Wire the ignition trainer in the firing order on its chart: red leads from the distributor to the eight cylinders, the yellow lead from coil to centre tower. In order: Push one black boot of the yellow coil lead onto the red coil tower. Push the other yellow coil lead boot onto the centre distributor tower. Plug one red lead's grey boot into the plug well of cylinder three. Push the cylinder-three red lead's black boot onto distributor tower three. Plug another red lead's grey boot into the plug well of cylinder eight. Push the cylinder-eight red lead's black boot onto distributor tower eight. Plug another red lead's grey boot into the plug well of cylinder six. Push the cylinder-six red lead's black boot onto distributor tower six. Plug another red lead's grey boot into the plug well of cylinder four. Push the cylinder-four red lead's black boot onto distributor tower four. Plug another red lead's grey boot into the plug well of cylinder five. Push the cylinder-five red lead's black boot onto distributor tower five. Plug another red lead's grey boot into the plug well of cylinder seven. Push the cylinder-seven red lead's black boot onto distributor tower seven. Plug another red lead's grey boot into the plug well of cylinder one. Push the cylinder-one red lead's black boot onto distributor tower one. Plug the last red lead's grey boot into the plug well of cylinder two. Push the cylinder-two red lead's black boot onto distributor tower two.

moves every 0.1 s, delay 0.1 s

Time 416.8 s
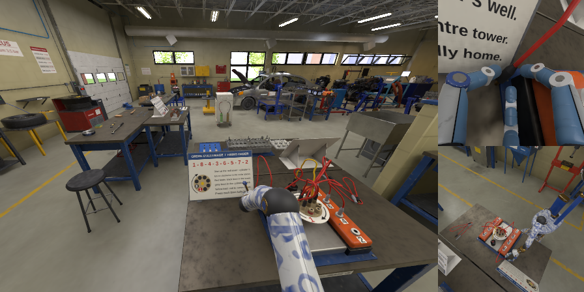C527 R554677424536553577592492462031t500476647i520510647m479512647e540584322

R506503505i501503500
hold
R504501502i501505500
Ri502506501
Rt500497501i502507501
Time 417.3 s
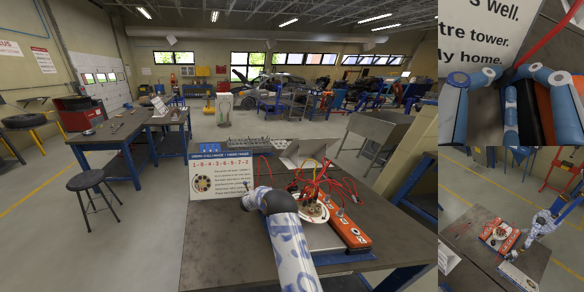C527 R555677425536553577592491462029t500478646i520508645m479512647e541585323

Ri502508502
Rt500499501i500506502m501499500
Rt500506501i495501501m506496500
Rt500510501i491497501m510494500
Rt500504499i493499498m506496498
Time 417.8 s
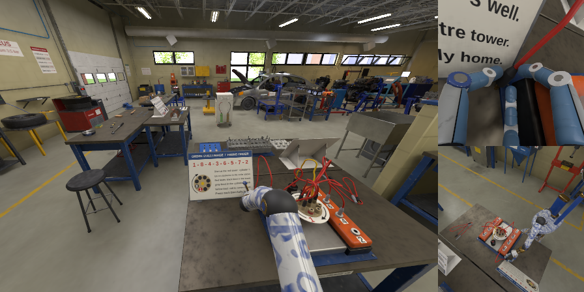C527 R555677426536553577592491462024t500481647i518508647m482510647e541585323

R503501500500500501500t500506497i490497496m508495496
Rt500507496i489496495m508496496
Rt500508498i491497497
R502501500
hold
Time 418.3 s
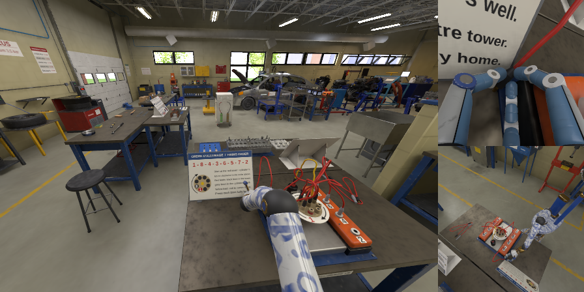C527 R555677426536553577592492463012t500485646i513506646m490507645e541585323

hold
hold
Rt500507497i491496496m505496498
R502502500i490496495m506495497
Rt500508496i489495494m507494496
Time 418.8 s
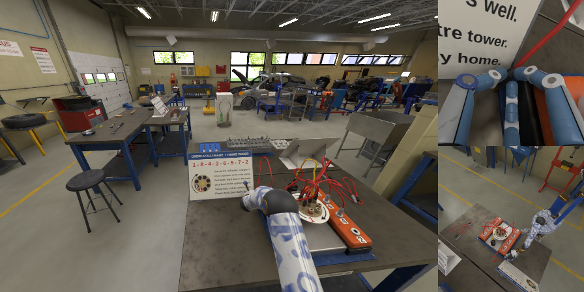C527 R555677426536553577592492463011t500485647i513506646m490507645e541585323

Rt500510496i488494494m508494496
Rt500510495i487494493m508493495
R500500498t500511495i486493492m509493494
R498498496t500512494i485492491m510492493
R496496492500501500500i484492491m511491493
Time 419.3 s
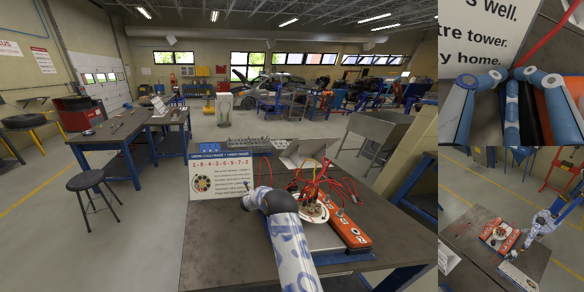C527 R555678426536553577592492463010t500486646i512506646m492507645e541585323

R494495488500503500500t500512494i484492491m510491493
R493496484500505500500t500508496i488494493m508494494
R492496481499507500500t500509495i487494492m510494493
R491496479499508500500t500496502i502503502m495502503
R491497480500508500500t500501499i495499498m502498499
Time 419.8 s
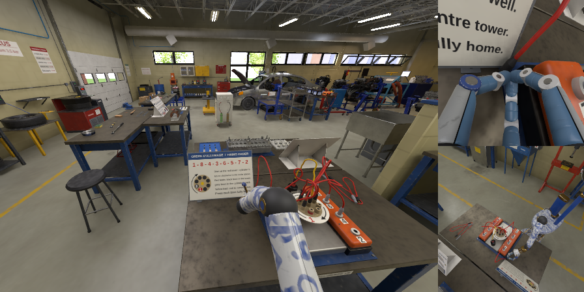C527 R552675418542553574589492456000t500492644i507502643m495504642e537580319

R494499486500506500500t500507497i489495494m508494495
R498499494t500509496i488494493m510493494
Rt500507497i490495494m509495495
Rt500496503i504504503m495503504
Rt500495502i505504503m495503503
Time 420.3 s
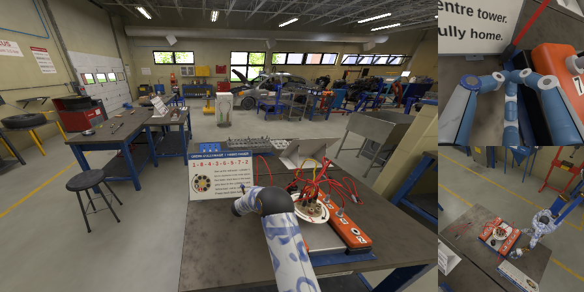C527 R550675413546553571586492450000t500492644i506502644m494503643e535579319

Ri504503502
Rt500499501
R501497501t500497500i503502500m497502500
R503486507497497502500t500494500i505503500m495503500
R505474513494493503500
